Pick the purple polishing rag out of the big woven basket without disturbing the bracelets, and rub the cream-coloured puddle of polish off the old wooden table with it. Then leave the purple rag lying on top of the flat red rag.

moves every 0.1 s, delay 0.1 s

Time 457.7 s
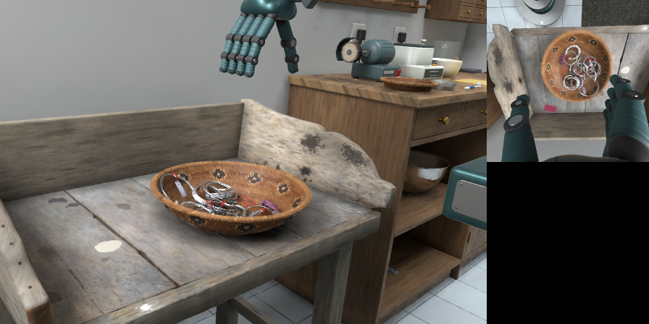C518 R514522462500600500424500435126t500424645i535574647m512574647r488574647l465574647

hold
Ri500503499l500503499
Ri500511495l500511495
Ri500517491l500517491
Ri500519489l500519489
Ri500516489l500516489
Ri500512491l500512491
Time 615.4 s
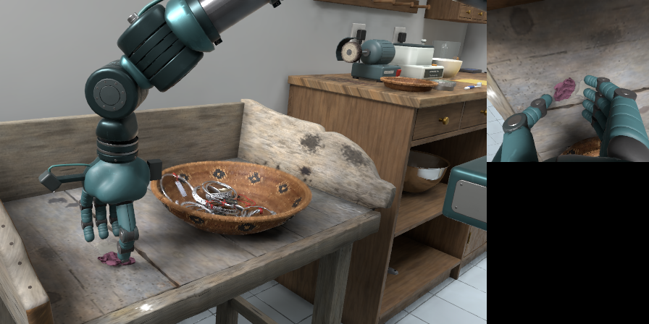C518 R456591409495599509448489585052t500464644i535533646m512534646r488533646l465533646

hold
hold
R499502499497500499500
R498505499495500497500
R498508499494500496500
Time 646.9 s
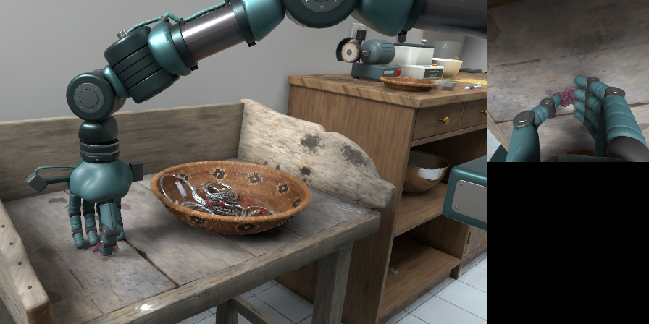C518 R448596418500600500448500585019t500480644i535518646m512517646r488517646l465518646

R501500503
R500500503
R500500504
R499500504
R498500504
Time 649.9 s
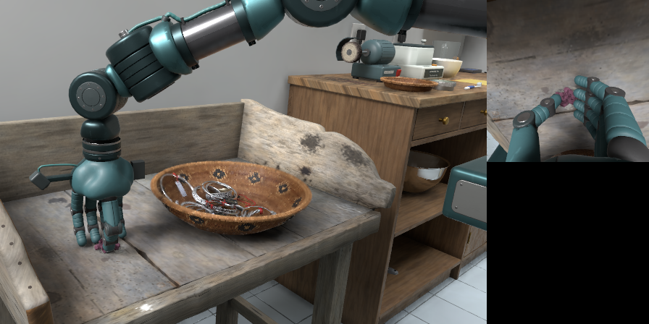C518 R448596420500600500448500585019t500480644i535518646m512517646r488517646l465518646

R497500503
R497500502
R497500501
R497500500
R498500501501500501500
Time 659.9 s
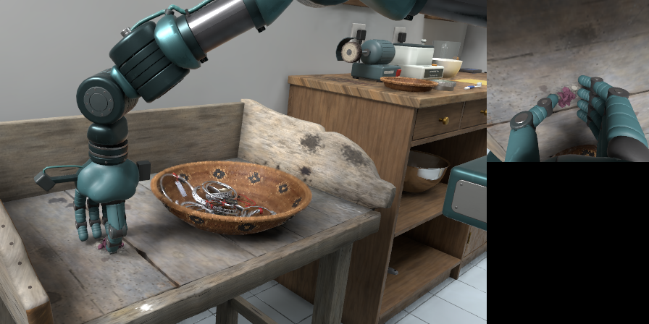C518 R449595420494599510448488585031t500475644i535524647m512524646r488524647l465524646

Ri500495500r500495500
R500506501t500505500i500495500m500495500r500495500l500496500
Rt500505500i500495500m500495500r500495500l500496500
Rt500505500i500495500m500495500r500495500l500496500
R500507502t500505500i500495500m500495500r500495500l500496500
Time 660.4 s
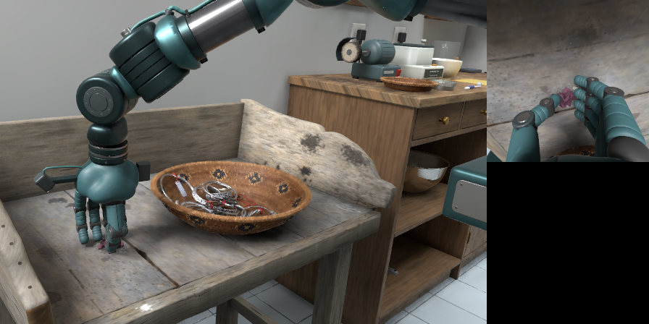C518 R449595420494599510448489585020t500479644i535517647m512517647r488517647l465519646

Rt500505500i500495500m500495500r500495500l500496500
Rt500505500i500495500m500495500r500495500l500496500
R501507501l500496500
R501507501t500504500l500496500
Rt500504500
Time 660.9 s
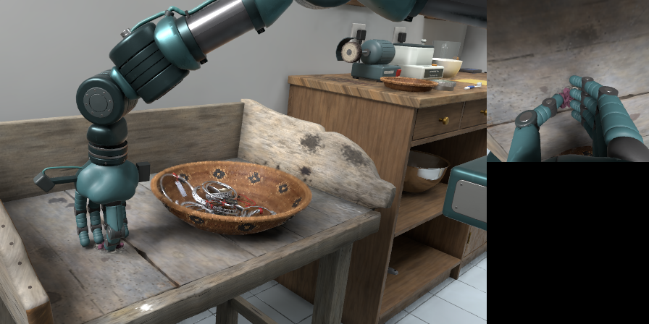C518 R449595420494599510448489585009t500483644i535510647m512510647r488511647l465513646

R500507502l500498500
Rt500503501
Rt500503499i500498499m500498499r500498499
Rt500511496i500494498m500495498r500494498l500495498
Rt500517492i500491497m500492497r500491497l500492497
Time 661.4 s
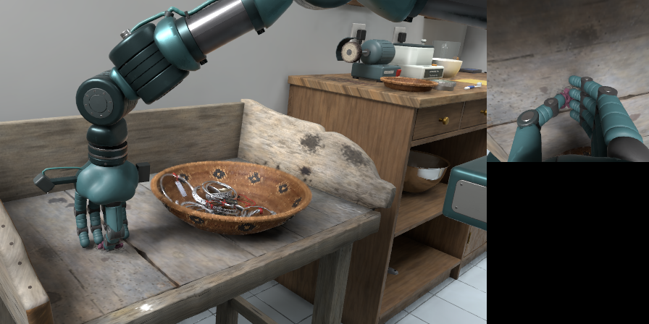C518 R449596420494599510448488585004t500487643i535509646m512509646r488509646l465510646

Rt500512495i500494498m500494498r500494498l500494498
Ri500496499r500495499
R501503500501500500500
Rt500507497
hold
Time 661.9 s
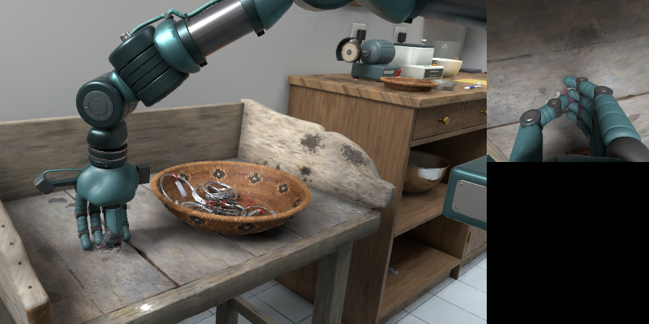C518 R449596420493599511448487585000t500493641i535501644m512507645r488506645l465504644

hold
R501502500
R501500500
R501498500
R500496501
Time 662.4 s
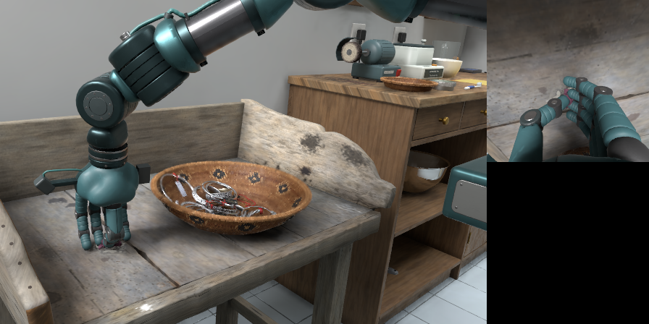C518 R449596420494599511448487585000t500493641i535501644m512507646r488506646l465504644

R500493501
R500490501m500494498l500499500
R499487501
R497485503
R494484507
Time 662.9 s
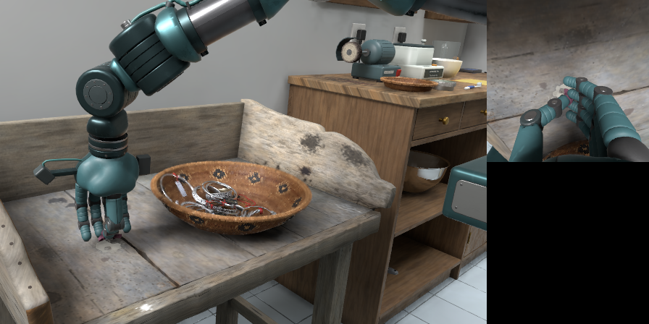C518 R449591421493599511448487585000t500493641i535501644m512507646r488506646l465503644

R492484510t500507497m500494498r500495498
R491487512
R490489513
R491492512
R493494509i500499500
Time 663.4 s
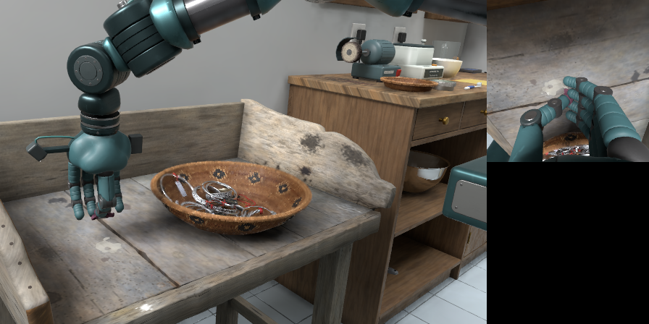C518 R444584427494599511448487585000t500493641i535501644m512507646r488506646l465503644

R496497505
hold
Rr500494498
hold
R500500501
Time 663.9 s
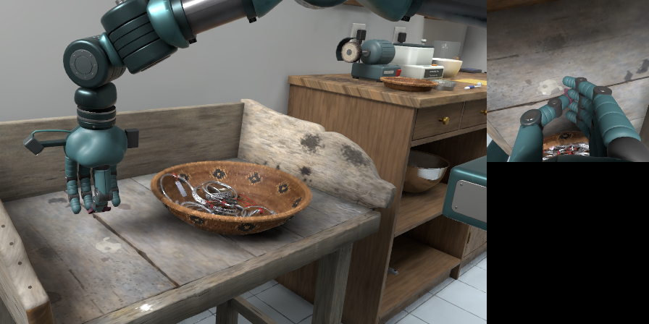C518 R443583428494599511448487585000t500493641i535500644m512507646r488506646l465503644

R501499508501500500500
R502497516501499501500
R503494526502499502500
R505492534502498502500
R506490543503498502500
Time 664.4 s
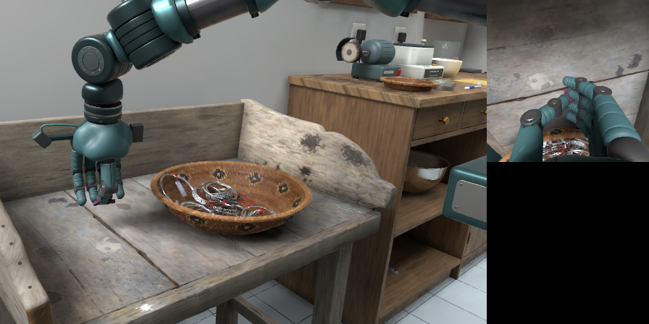C518 R443581438491599513447484583000t500493641i535500644m512507646r488506646l465503644

R508488549504498502500
R509489551505497503500
R512489553505497503500
R515491551504497503500
R518492550504498503500
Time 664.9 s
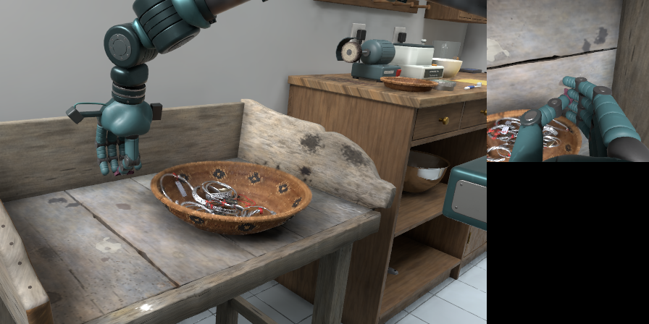C518 R447576462486597519445476580000t500493641i535500644m512507646r488506646l465503644

R523494548504498503500
R526496547505497502500
R530498546505497502500
R532499543505498503500
R535499542504498502500
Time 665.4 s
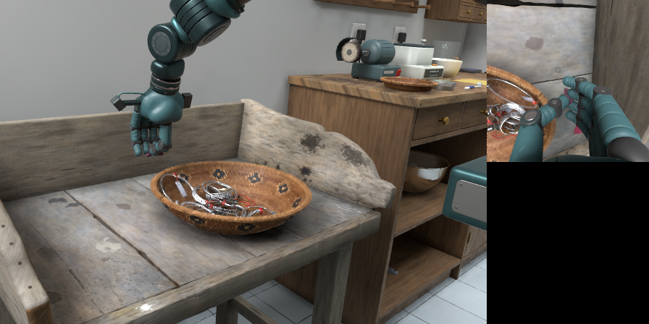C518 R460573490479594526442466574000t500493641i535500644m512507646r488506646l465503644

R535499541503498502500
R535500542502498501500
R535501542501499501500
R533505542
R532510543
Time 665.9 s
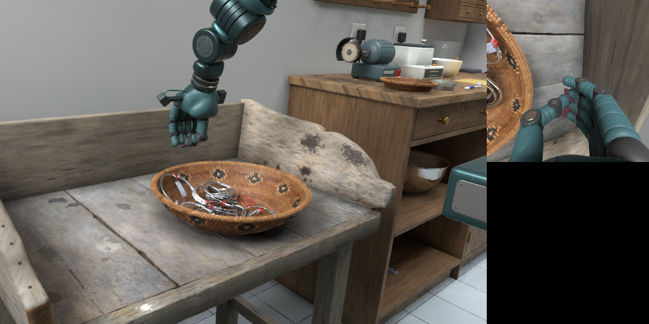C518 R477574513476593529441462572000t500493641i535500644m512507646r488506646l465503644

R530518541
R527523540501500500500
R522527536
R517528530
R510526520
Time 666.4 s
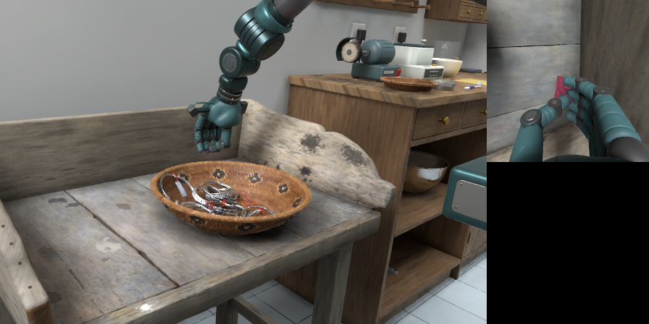C518 R489586533476593529441462572000t500493641i535500644m512507646r488506646l465503644

R504523512
R500516505
R500509503
R500503501
hold
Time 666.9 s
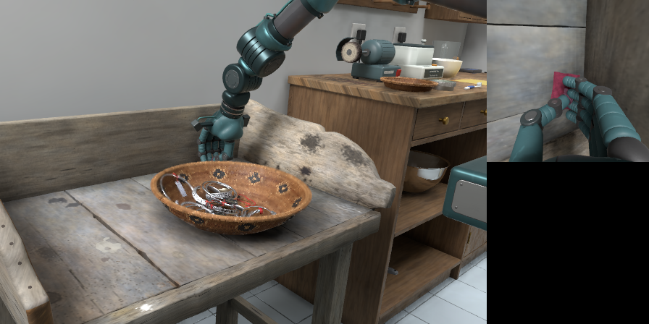C518 R490593537476593529441462572000t500493641i535500644m512507646r488506646l465503644

hold
Rt500507497m500494498
Rt500501499i500506501m500499499r500500499l500505501
Rt500490502i500515502m500509500r500510500l500514502
Rt500482503i500520502m500513500r500513500l500515502
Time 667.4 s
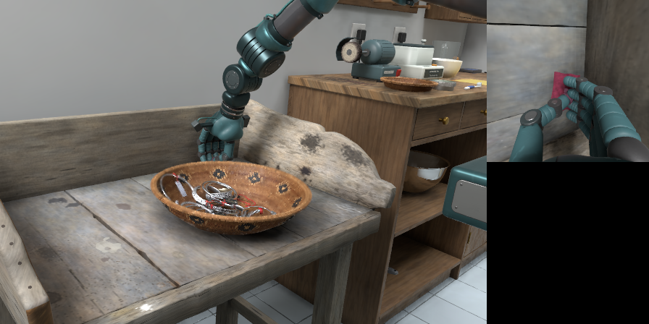C518 R490593536476593529441462571000t500493641i535503645m512508646r488507646l465505645

Rt500482503i500518502m500515501r500515501l500516502
Ri500511501r500511501
Rr500506500
Rm500502500
Rl500501500
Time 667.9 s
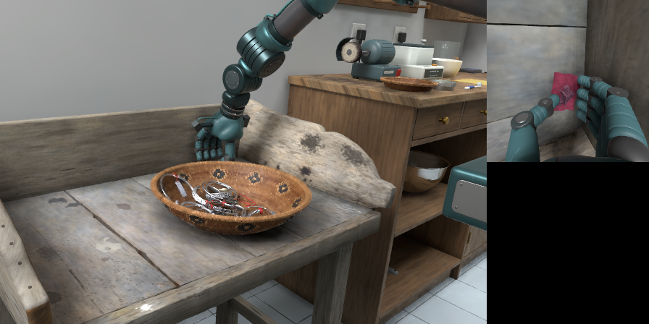C518 R490593536476593530441462571030t500475644i535523647m512523647r488523647l465523647

hold
hold
R500499500
R500498500
R500498500
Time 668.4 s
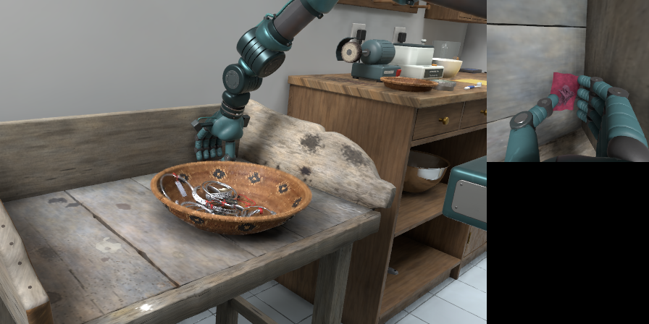C518 R490593536476593530441462571031t500475644i535523647m512523647r488523646l465523647

R500498499
R500498499
R500497500
R501497500
hold
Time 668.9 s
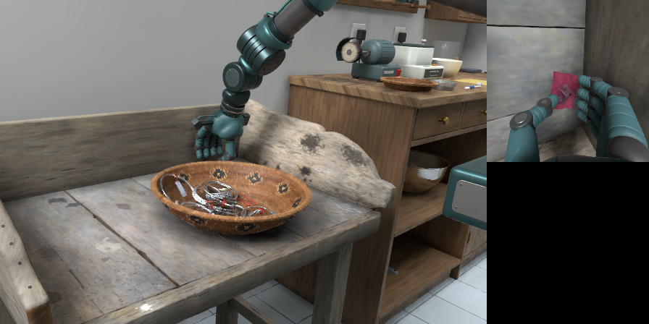C518 R490592536476593530441462571031t500474644i535523647m512523647r488523646l465523647

R500498499
R500497499
R500496499
R501496500
R501494499
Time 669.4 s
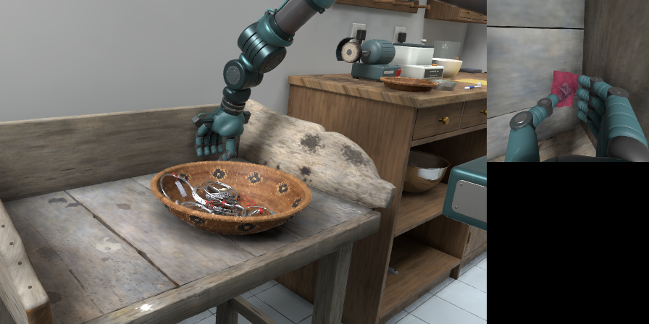C518 R490590536476592530441462571031t500474644i535523647m512523647r488523646l465523647

R501493499
R501495499
hold
hold
hold
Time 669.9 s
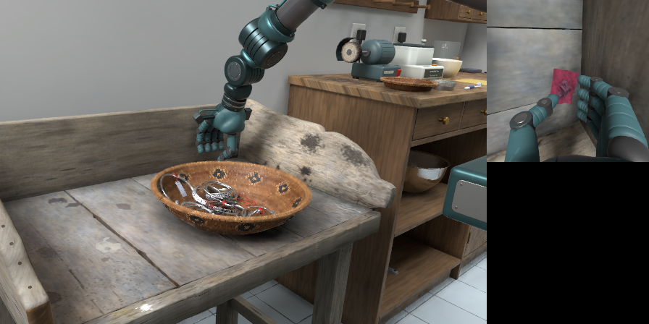C518 R491588536476593530441462571031t500474644i535523647m512523647r488523646l465523647

R502493497t500497500i500503500m500503500r500503500l500503500
R504485494t500493500i500507500m500507500r500507500l500507500
R506475491t500491500i500509500m500509500r500509500l500509500
R509469488
R511459486
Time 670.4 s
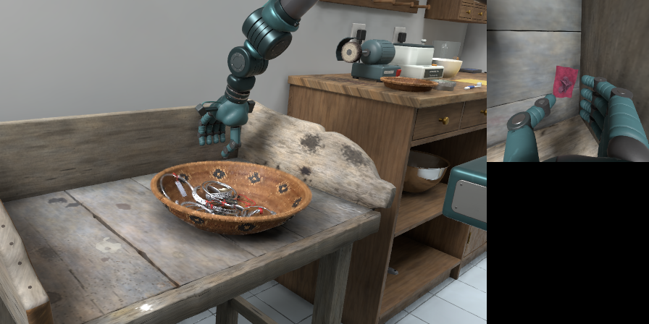C518 R493579532476592530441462571045t500468644i535531647m512531647r488531647l465531647

R512456484
R511460486
R509467488
R507477491
R504485494
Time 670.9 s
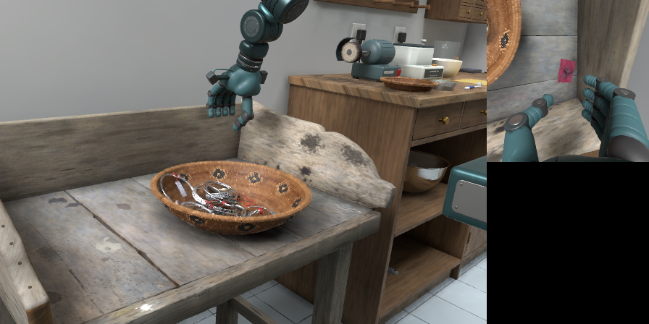C518 R499561526476592530441462571049t500466644i535533647m512533647r488533646l465533647

R502493497
hold
hold
hold
hold
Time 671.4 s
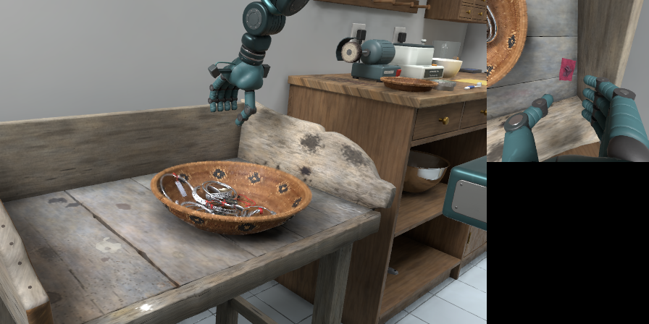C518 R500558525476593529441462571049t500465644i535533647m512533647r488533646l465533647

hold
hold
hold
hold
hold
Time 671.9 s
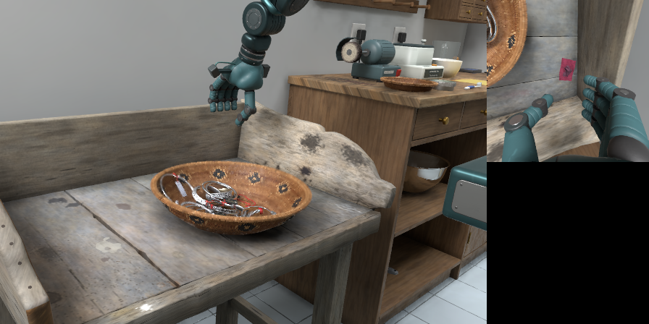C518 R500558525476593529441462571049t500465644i535533647m512533647r488533646l465533647

hold
hold
hold
hold
hold
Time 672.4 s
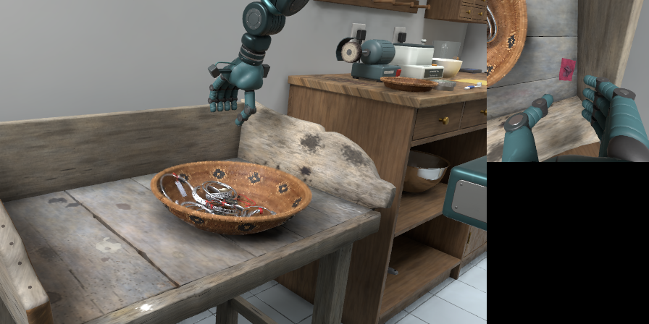C518 R500558525476593529441462571049t500465644i535533647m512533647r488533646l465533647

hold
hold
hold
hold
hold
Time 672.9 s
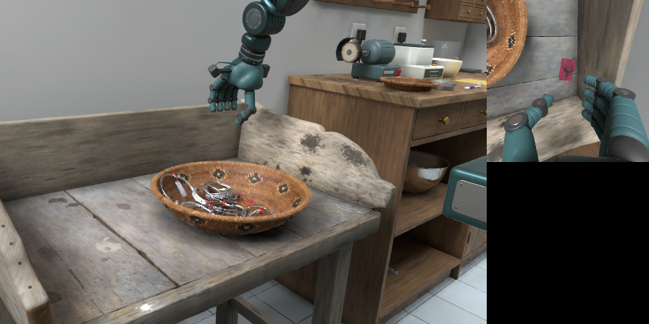C518 R500558525476593529441462571049t500465644i535533647m512533647r488533646l465533647

done
